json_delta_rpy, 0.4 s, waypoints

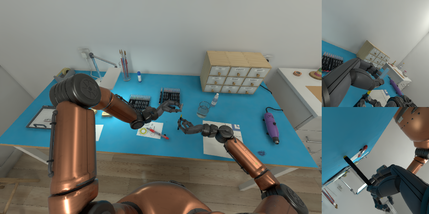R 484 -69 853, 75 66 0, -66 75 -1, 6, tips 13 28 105, 19 47 105, 5 47 105, -8 36 46. L 494 -52 946, -17 -99 0, -99 17 0, 6, tips 13 -28 105, 20 -48 105, 6 -46 105, -9 -37 47. Camera 58 6 1459, 65 5 -76, 8 -100 0

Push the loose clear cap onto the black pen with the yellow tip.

{"right": {"position": {"x": 0.2, "y": 0.4, "z": 0.4}, "rotation": {"roll": -0.2, "pitch": 0.1, "yaw": 0.1}, "grip": 0.00, "thumb": {"thumb_x": 1.2, "thumb_y": 10.9, "thumb_z": -3.5}, "index": {"index_x": -0.8, "index_y": -4.6, "index_z": -1.7}, "middle": {"middle_x": -0.3, "middle_y": -4.4, "middle_z": -2.1}, "ring": {"ring_x": 0.0, "ring_y": 0.0, "ring_z": -0.1}}, "left": {"position": {"x": 0.4, "y": -5.7, "z": -1.3}, "rotation": {"roll": 0.1, "pitch": 0.0, "yaw": 0.1}, "grip": 0.00, "thumb": {"thumb_x": -0.2, "thumb_y": -12.3, "thumb_z": -4.1}, "index": {"index_x": -1.1, "index_y": 4.2, "index_z": -1.9}, "middle": {"middle_x": -1.1, "middle_y": 6.5, "middle_z": -2.8}, "ring": {"ring_x": 0.0, "ring_y": -0.1, "ring_z": 0.0}}}
